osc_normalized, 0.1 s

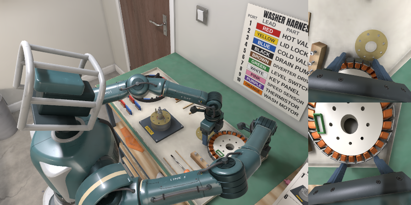R 597 -279 35, -1 4 -100, 97 23 0, 80. L 552 -95 36, 0 -3 -100, 97 25 0, 80. Base. Camera 19 -561 878, 36 65 -67, 83 -55 -7

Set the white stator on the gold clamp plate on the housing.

[-0.006, 0.018, 0.000, 0.000, 0.000, 0.000, -0.46, 0.006, -0.020, 0.000, 0.000, 0.000, 0.000, -0.46, 0.000, 0.000, 0.000]
